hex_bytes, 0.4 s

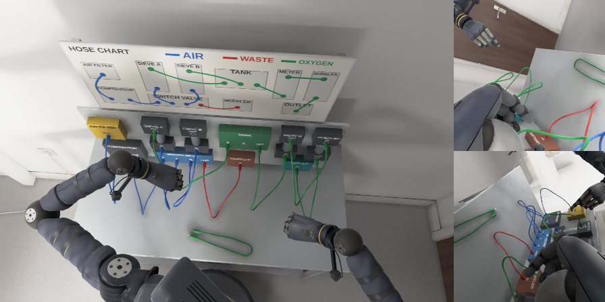R 217 1090 233, 3 90 44, -100 0 7, 12, tips 15 27 123, 16 65 124, 6 43 74, -10 40 65, -21 39 59. L -185 1071 382, 20 91 37, -87 0 49, 19, tips 15 -23 124, 15 -70 125, 7 -44 74, -10 -40 66, -21 -39 60. Base. Camera 1442, 0 91 42, 100 1 0

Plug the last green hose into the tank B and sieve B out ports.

990C52B2D60C6F945DDF480380D8047FA8017FC8077FF8058017FF7FE7FC80D7FE800800800800800800CD2800800800800800800800800800800800800800800800800800800
